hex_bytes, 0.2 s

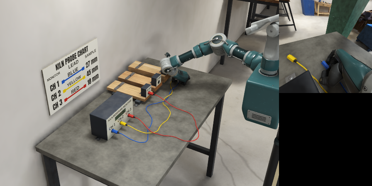R 247 1121 1877, -3 91 42, 100 1 7, 19, tips 17 23 106, 17 71 107, 7 43 74, -10 40 66, -21 39 60. Base. Camera 1957, 0 54 84, 100 1 0

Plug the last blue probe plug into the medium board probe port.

800800800800800800EF98098767FE8107907FA800800800800800800800800800800800800
